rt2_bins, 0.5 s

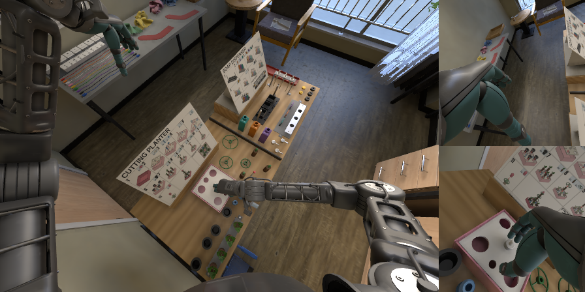R 301 -50 139, 1 0 -100, 45 89 1, 49, tips 15 14 124, 23 79 126, 6 79 125, -10 40 66. L 679 186 600, 0 0 -100, -98 18 0, 96, tips 15 12 123, 21 -106 124, 4 -106 125, -13 -107 122. Base. Head -10 66. Camera 219 -10 894, 40 -7 -91, -17 -99 0

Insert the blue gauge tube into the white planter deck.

0 87 92 116 127 129 80 124 128 128 128 128 128 128 128 128 128 128 128 128 128 128 128 128 128 128 0 128 128 128 128 128 128 128 128 128 128 128 128 128 128 128 128 128
